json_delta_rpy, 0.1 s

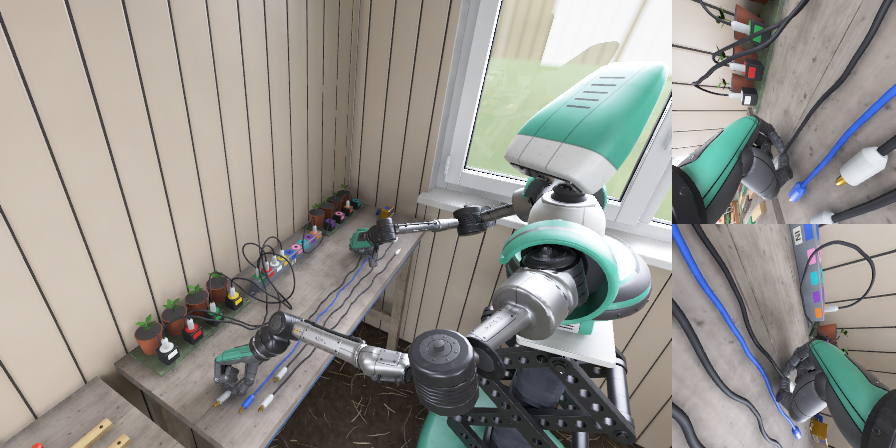R 586 -93 1, 1 -58 -81, 99 13 -7, 0, tips 18 42 106, 19 55 107, 7 44 63, -10 41 57, -22 42 51. L 584 566 1, -6 58 -81, -100 1 8, 0, tips 18 -41 106, 19 -55 107, 6 -45 63, -10 -43 56, -22 -42 51. Base. Camera 148 883 734, 43 -75 -50, -86 -52 3

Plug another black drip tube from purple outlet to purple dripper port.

{"right": {"position": {"x": -0.2, "y": -0.5, "z": 5.7}}, "left": {"position": {"x": -0.2, "y": 0.3, "z": 5.7}, "index": {"index_x": -0.7, "index_y": -0.4, "index_z": 0.9}}}
